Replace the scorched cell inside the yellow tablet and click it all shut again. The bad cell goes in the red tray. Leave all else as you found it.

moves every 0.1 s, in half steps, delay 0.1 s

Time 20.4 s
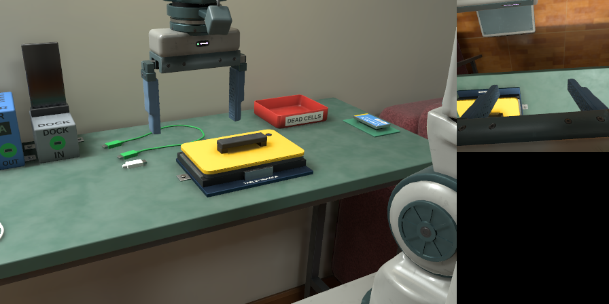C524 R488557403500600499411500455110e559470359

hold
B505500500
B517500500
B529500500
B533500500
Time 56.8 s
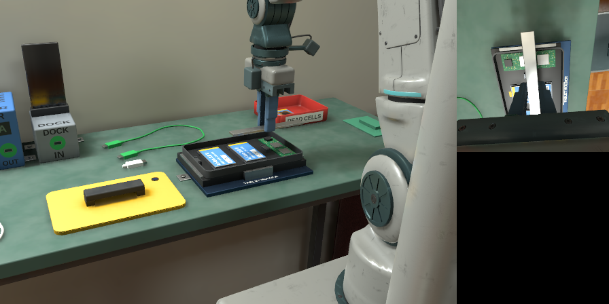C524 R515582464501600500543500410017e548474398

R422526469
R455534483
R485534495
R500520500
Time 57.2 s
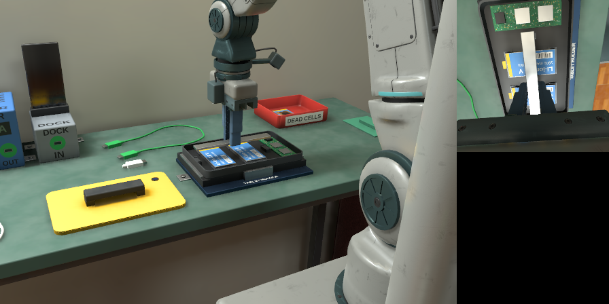C524 R501588458500600500543500410017e543475401

R500506500
R500500500
hold
hold
hold
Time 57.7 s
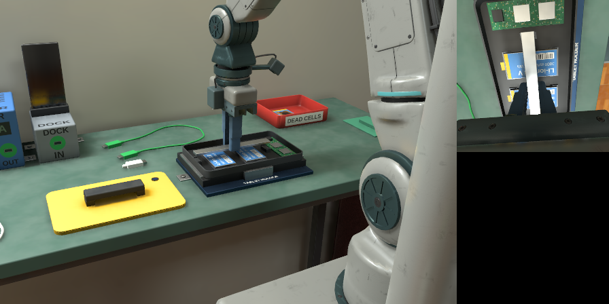C524 R501590458500600500543500410017e542476403

R502506501500498500500
R502510501
R500512500500498500500
R500508500
R500506500
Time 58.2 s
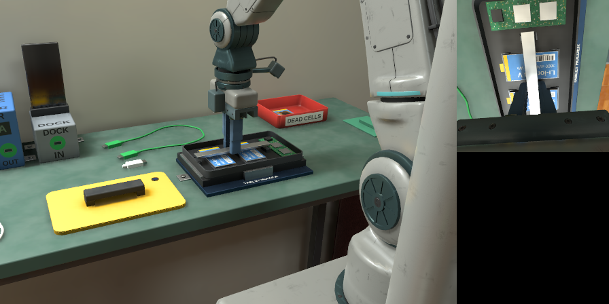C524 R501592458500600500544500410017e542477404

R502504501500502500500
R502504501500506500500
R502504501500508500500
hold
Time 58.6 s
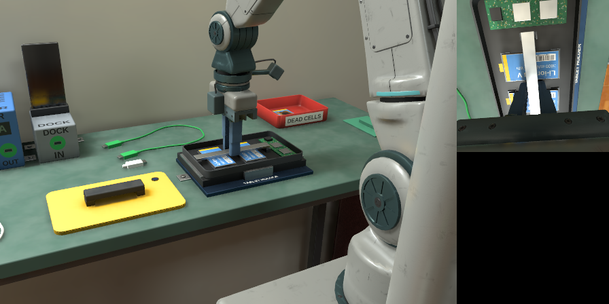C524 R501592458500600500543500410017e542477404

R502502501500502500500
R502504501500496500500
R502504501500492500500
hold
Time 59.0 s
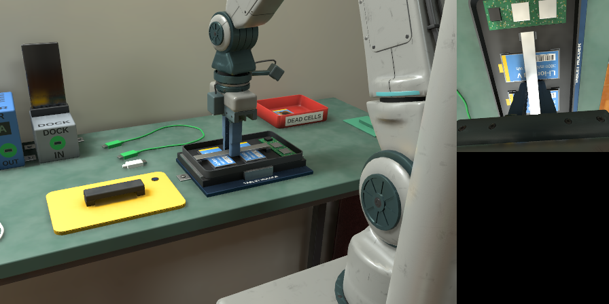C524 R501593458500600500544500410017e542477404

R502506501500498500500
R502512501500500500500
R502516501500502500500
R502520501
R502524501
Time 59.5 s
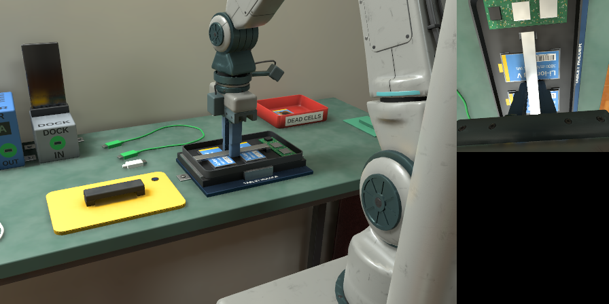C524 R501593458500600501544500410017e541477405

hold
hold
hold
R502514501
R500506500500500500500
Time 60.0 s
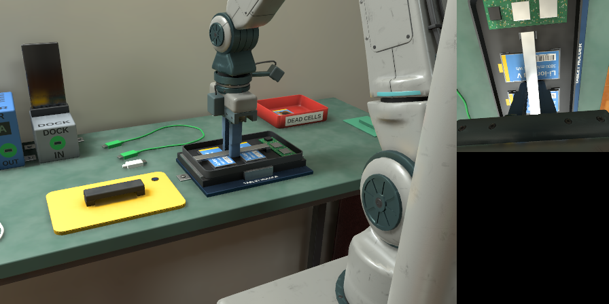C524 R501593458500600501544501410017e541477405

R500502500
R500498500
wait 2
R500498500500500500519
hold
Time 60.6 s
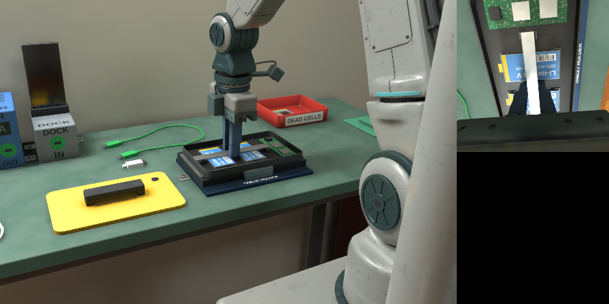C524 R501593458500600501544501410017e542477404

hold
hold
R500490500
R502470501
